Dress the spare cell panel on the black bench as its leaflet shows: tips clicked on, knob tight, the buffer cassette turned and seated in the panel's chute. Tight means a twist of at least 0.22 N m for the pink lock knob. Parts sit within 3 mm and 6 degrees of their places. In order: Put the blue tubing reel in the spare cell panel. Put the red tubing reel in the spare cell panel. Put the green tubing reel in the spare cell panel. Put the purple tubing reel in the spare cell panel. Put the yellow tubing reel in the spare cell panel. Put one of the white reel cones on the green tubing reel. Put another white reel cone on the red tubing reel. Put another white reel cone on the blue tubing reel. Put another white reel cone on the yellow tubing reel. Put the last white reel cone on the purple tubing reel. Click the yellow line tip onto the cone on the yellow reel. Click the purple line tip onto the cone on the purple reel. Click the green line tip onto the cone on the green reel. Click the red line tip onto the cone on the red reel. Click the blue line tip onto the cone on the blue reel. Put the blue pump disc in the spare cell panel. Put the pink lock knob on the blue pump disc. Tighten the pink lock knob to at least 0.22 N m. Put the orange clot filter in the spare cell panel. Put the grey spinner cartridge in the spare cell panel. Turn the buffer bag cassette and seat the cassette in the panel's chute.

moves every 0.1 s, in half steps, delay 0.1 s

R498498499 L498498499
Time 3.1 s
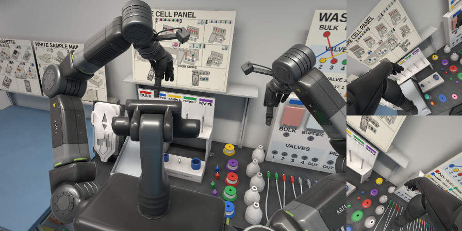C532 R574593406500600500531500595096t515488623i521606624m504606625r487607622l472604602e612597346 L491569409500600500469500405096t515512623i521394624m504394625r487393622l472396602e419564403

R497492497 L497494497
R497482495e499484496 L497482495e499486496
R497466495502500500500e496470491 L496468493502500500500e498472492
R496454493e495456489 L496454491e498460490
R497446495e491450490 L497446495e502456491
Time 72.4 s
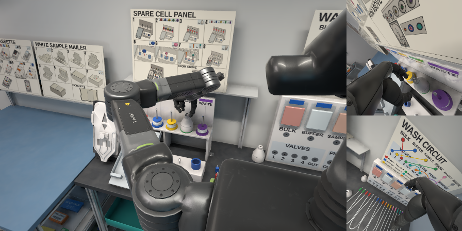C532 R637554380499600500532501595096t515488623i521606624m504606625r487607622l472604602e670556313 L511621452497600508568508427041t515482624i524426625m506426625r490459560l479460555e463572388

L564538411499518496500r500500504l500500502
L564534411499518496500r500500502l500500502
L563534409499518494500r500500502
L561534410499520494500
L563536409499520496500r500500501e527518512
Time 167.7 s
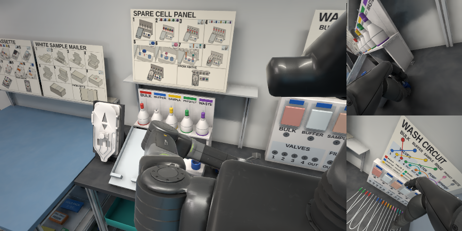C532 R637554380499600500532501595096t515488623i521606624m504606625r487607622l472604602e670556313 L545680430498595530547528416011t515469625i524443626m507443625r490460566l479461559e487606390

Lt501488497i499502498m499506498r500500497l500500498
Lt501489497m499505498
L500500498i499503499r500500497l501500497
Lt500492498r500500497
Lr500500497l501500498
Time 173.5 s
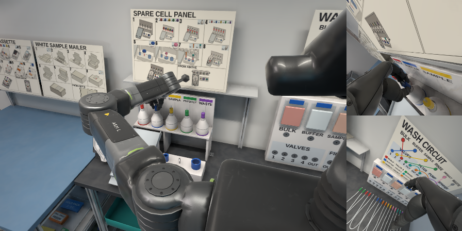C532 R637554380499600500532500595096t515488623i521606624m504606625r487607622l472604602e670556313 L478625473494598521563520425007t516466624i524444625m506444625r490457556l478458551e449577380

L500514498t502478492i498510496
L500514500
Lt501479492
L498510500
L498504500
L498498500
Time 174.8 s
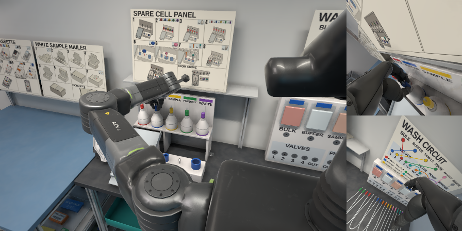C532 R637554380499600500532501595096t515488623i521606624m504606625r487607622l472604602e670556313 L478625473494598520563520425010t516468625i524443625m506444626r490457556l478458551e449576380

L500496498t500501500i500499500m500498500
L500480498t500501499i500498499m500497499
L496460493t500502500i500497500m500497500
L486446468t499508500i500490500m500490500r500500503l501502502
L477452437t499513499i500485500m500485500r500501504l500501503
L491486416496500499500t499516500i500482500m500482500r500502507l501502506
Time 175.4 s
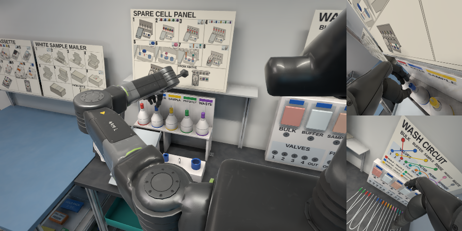C532 R637554380499600500532501595096t515488623i521606624m504606625r487607622l472604602e670556313 L476618470494598521563520425022t515473625i524437625m506436625r490458558l478459552e446574379

L513524407493500497500t500517500i500482500m500482500
L531550404489500498500t500517500i499482500m500482500r500500503l500500503e474510475
L537556403489500498500t500512500i499486500m500487500r500500502l500500502e479508480
L538556405489500498500r500500502l500500502e484508483
L535556404489500496500i500497500
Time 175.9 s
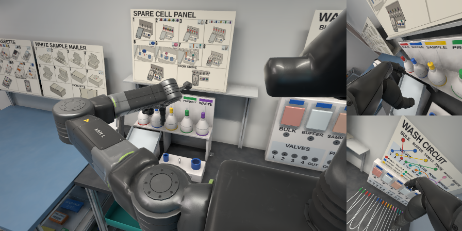C532 R637554380499600500532501595096t515488623i521606624m504606625r487607622l472604602e670556313 L481625447496599515563515424071t515497624i524410625m506410625r490459564l478460558e437575371

L535556404489500496500r500500502
L535556402489500498500
L535554404491500498500
L535554404491500498500
L533554404489500496500
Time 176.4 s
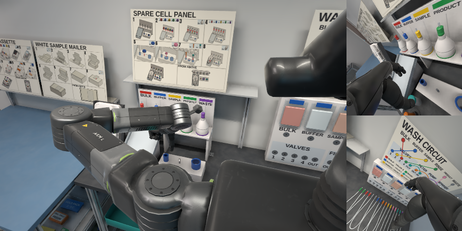C532 R637554380499600500532501595096t515488623i521606624m504606625r487607622l472604602e670556313 L489639423498600508563508423074t515498624i524409625m506409625r490459566l479461559e435579368

L534556406489500498500e511516512
L531562413491500498500e514518515
L528572424491500498500e521528518
L517586449e522536517
L509596475e520538516
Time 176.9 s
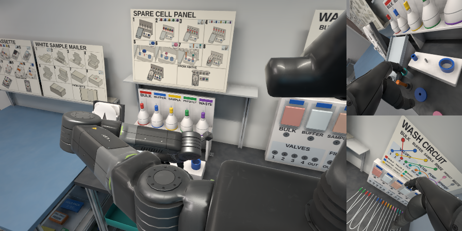C532 R637554380499600500532500595096t515488623i521606624m504606625r487607622l472604602e670556313 L497656402500600501563501423074t515498624i524409625m506409625r490459566l479461559e438584371

L502592491e522536513
L500572498
L500540498
L500514498
hold
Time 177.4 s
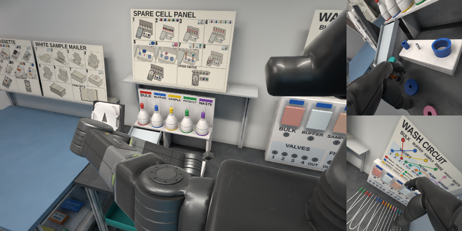C532 R637554380499600500532501595096t515488623i521606624m504606625r487607622l472604602e670556313 L497673400500600500563500423074t515498624i524409625m506409625r490459566l479461559e442592374

hold
hold
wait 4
L498504500500502500500t500494500i500505500m500505500
L498512500
L498522499i500505500m500505500
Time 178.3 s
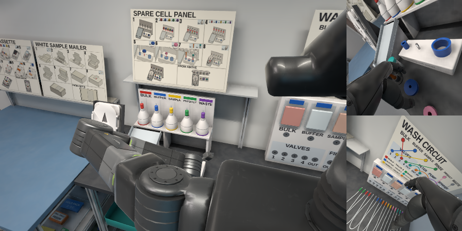C532 R637554380499600500532500595096t515488623i521606624m504606625r487607622l472604602e670556313 L497674400500600500563500422069t515495624i524411625m506411625r490459566l479461559e442592374

L500526498t500495500i500505500m500505500
L500524498t500495500i500505500m500505500
L500518500i500505500m500505500
L502512500t500496500i500505500m500505500
L501506498t500496500i500505500m500505500
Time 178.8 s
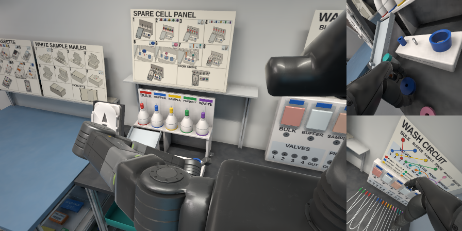C532 R637554380499600500532500595096t515488623i521606624m504606625r487607622l472604602e670556313 L497680401500600500563500422054t515488624i524419625m506419625r490459566l479461559e443595374

Lt500496500i500505500m500505500
Lt500496500i500505500m500505500
Lt500496500i500505500m500505500
Lt500501500i500505500m500501500
Lt500496500i500501500m500502499
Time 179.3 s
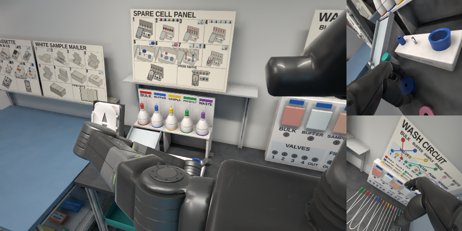C532 R637554380499600500532500595096t515488623i521606624m504606625r487607622l472604602e670556313 L497681400500600500563500422045t515485624i524426625m506425626r490459566l479461559e444596374

Lt501489498i500503499m500504498r500500498l500500498
Lt502481497i499505499m500507498r500500497
Li499507499m500508498l501500497
Lt501483497i499510499m500510498r500500497
L502482501i499510498r500500497l501499498
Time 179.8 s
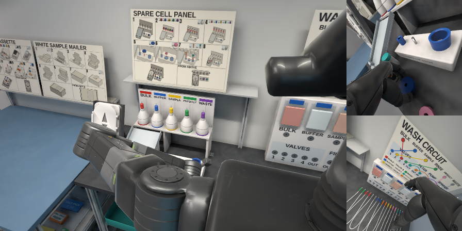C532 R637554380499600500532501595096t515488623i521606624m504606625r487607622l472604602e670556313 L497681400500600500563500422042t515482624i524425625m506425625r490459563l479460557e444596374

L506454507l500500498
L519430522r500500497l500500498e502468510
L540420540e520466524
L553422562t501482497r500500497l500499498e537468535
L554428574
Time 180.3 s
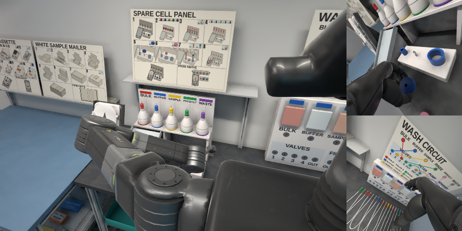C532 R637554380499600500532500595096t515488623i521606624m504606625r487607622l472604602e670556313 L503666408500600500563500422042t515483624i524426625m506426625r490459559l479460554e447589378

L530442583
L491464592r499499498l500499498
L469488587
L474510574
L489518550r500498499e512502507
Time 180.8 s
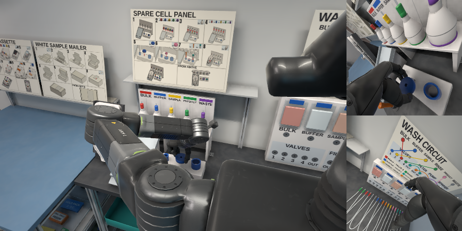C532 R637554380499600500532501595096t515488623i521606624m504606625r487607622l472604602e670556313 L504658428500600499563500422042t515483624i524426625m506426625r490459557l478459551e449586381

hold
hold
hold
hold
L498498499
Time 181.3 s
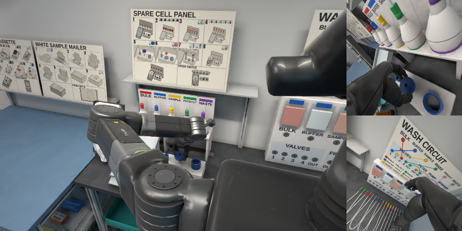C532 R637554380499600500532501595096t515488623i521606624m504606625r487607622l472604602e670556313 L503660432500600500563500422042t515483624i524426625m506426625r490457556l478458551e451586382

hold
L500502500
L500508498500500502500
L498514499
L498516499
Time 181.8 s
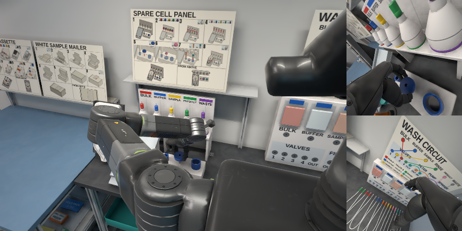C532 R637554380499600500532501595096t515488623i521606624m504606625r487607622l472604602e670556313 L503662433499600500563501422042t515483624i524426625m506426625r490457556l478458551e451587382

L500520498
L500528498
L500530498
L500524498
L500514498
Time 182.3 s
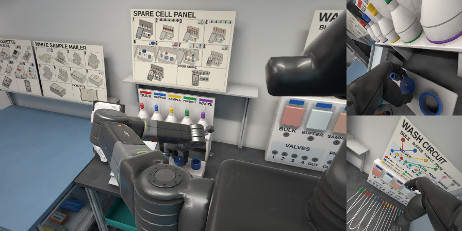C532 R637554380499600500532501595096t515488623i521606624m504606625r487607622l472604602e670556313 L503668433499600500563501422042t515483624i524426625m506426625r490457556l478458551e453590382

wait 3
Lt501486498i499506499m500506498
L500498498t500495500i500502500m500502500
L500496498t500501500i500499500m500499500
L500492498t500501500i500499500m500499500
L501478498t500502500i500498500m500498500
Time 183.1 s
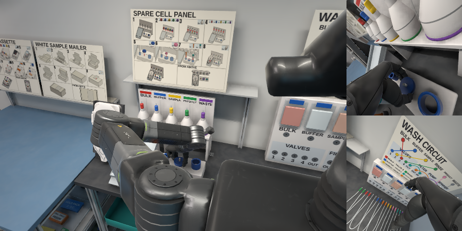C532 R637554380499600500532501595096t515488623i521606624m504606625r487607622l472604602e670556313 L503669433499600500563501422044t515484624i524425625m506426626r490457556l478458551e453590382

L500462492t500502500i500498500m500498500
L503452469t500505500i500494500m500493500r500501501l500501501e487476495
L506456439i500493500m500493500r500501502l501502503
L517476412r500502506l501502505
L523502396500498500500r500501504
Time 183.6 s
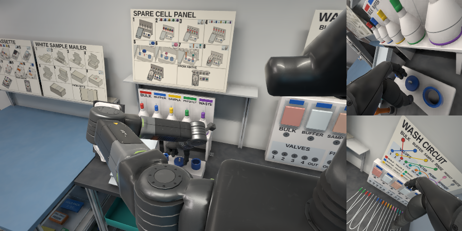C532 R637554380499600500532501595096t515488623i521606624m504606625r487607622l472604602e670556313 L504662427499600500563501422055t515489624i524419625m506419626r490458557l478459552e450587381

L528518389
L530522388r500502503l500500502e516524509
L530522388r500502503e525526513
L529524395498500499500r500501503l500500502e532530513
L520534419t500499500r500500502l500500502e531536509
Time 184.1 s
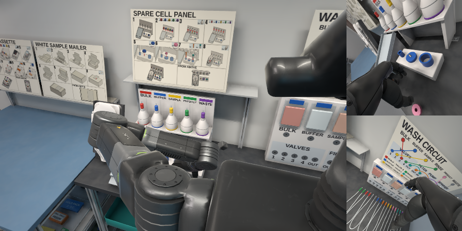C532 R637554380499600500532501595096t515488623i521606624m504606625r487607622l472604602e670556313 L510665401499600501563501423058t515490624i524417625m506417626r490461563l479461557e452592382

L513544450e524536505
L505534476r500499501l500500502e515524503
Lr500499501
hold
hold
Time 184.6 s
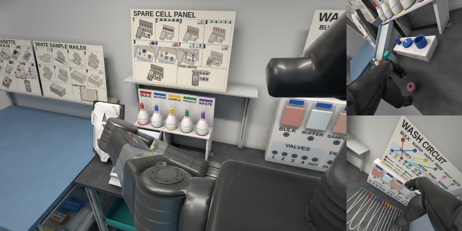C532 R637554380499600500532501595096t515488623i521606624m504606625r487607622l472604602e670556313 L513672389500600500563500423058t515490624i524417625m506417626r490460565l478461560e458598383

L500506500t500497500i500503500m500503500
L498514500t500495500i500505500m500505500
L498524500i500505500m500505500
L500526500502502500500t500496500i500505500m500505500
L500526498t500496500i500505500m500505500
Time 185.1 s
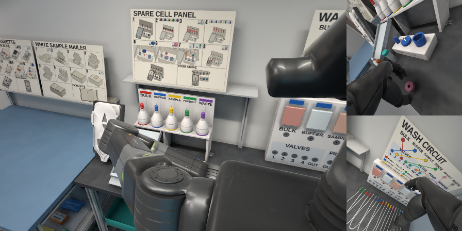C532 R637554380499600500532500595096t515488623i521606624m504606625r487607622l472604602e670556313 L513676389500600500563500422048t515485624i524422625m506422626r490460566l478461560e458600383

L500522498t500496500i500505500m500505500
L500512498t500496500i500505500m500505500
L500506498t500496500i500505500m500505500
Lt500496500i500505500m500505500
Lt500496500i500505500m500506500
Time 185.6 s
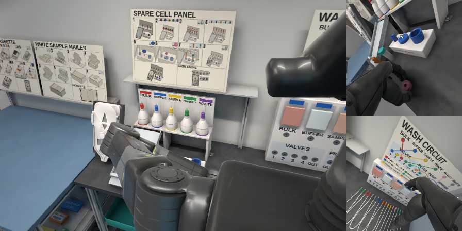C532 R637554380499600500532501595096t515488623i521606624m504606625r487607622l472604602e670556313 L513680389500600500563500422034t515479624i524430625m506430626r490460566l478461560e459602382

Lt500495500i500505500m500506500
Lt500495500i500505500m500506500
Lt500495500i500505500m500506500
Lt500500499i500505500m500501500
Lt500498500i500501500m500502499
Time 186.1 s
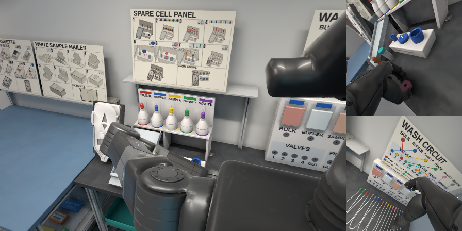C532 R637554380499600500532501595096t515488623i521606624m504606625r487607622l472604602e670556313 L513680389500600500563500422024t515475625i524436626m506436626r490460566l478461560e459602382

Lt501491498i499502499m500504498r500500499l501500499
Lt501484496i499504498m500507497r500500497l501500497
L499484502500498500500t502480494i499508497m500509496
L498460509500494500500t501482495r500500497
L491444525500486500500m499510496r500500497l501500497e489464505
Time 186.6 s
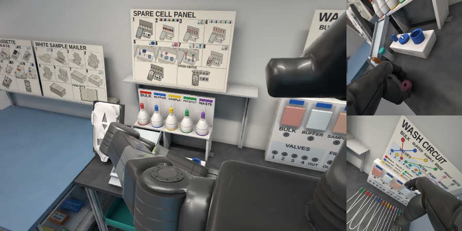C532 R637554380499600500532501595096t515488623i521606624m504606625r487607622l472604602e670556313 L513678390500600500563500423021t515473624i524437625m506437626r490460563l479461557e458602382

L486446546500476500500t501486497i498506499m499509497
L482456564500468500500t501488497i498505499m500508497r500500497
L480464572500464500500r500500497l500500498
L478468573500462500500m500507497l500500498
L478468573500462500500t500488497r500499497l500500498
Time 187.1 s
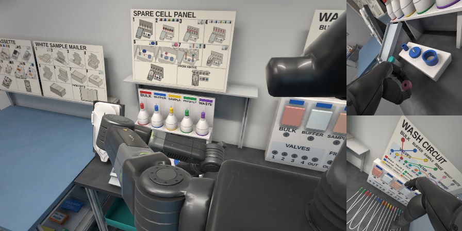C532 R637554380499600500532500595096t515488623i521606624m504606625r487607622l472604602e670556313 L510667403500600500580500440022t515474624i523437625m507437626r491460559l479461554e456595383

L480468572500464500500
L479468570500464500500l500499499
L479470570502464501500e517482512
L480470572502462501500r499499499l500499499
L487480567502468500500
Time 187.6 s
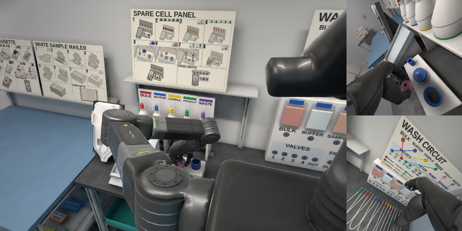C532 R637554380499600500532500595096t515488623i521606624m504606625r487607622l472604602e670556313 L504660422500600500595500468022t515474624i523437625m506437626r491459557l479460552e458592385

L495498559500480500500t500487497r499498499l500499499
L501510541500490500500t501485496i500507498m500508497
Lt501484496m500509497
Lt501483495i499508497m500510496
hold
